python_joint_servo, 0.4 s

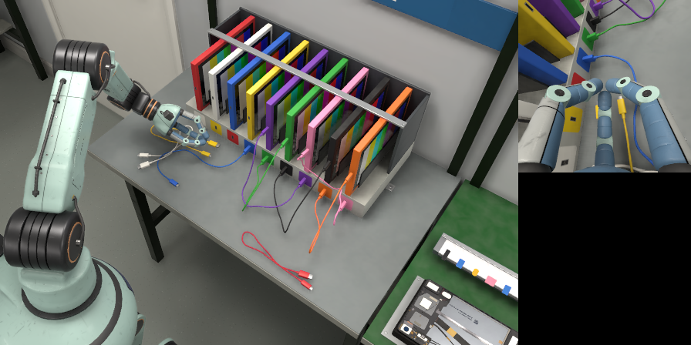R joints -33 56 88 -68 77 -58, 512 99 77, 31 -84 -44, -59 19 -78, 6, tips 0 -11 147, 9 5 147, -10 6 147. Torso joints 281. Base. Camera -179 -655 1205, 48 38 -79, 61 -79 -1
arm.servo_j([-0.581, 0.969, 1.543, -1.193, 1.337, -1.013])
arm.gripper.move(0.006)
arm.move_thumb(0.000, -0.011, 0.147)
arm.move_index(0.009, 0.005, 0.147)
arm.move_middle(-0.010, 0.006, 0.147)
torso.move(0.281)
base.move(0.000, 0.000, 0.000)

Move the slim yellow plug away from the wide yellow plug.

arm.servo_j([-0.573, 0.963, 1.467, -1.048, 1.307, -0.865])
arm.move_thumb(0.000, -0.010, 0.146)
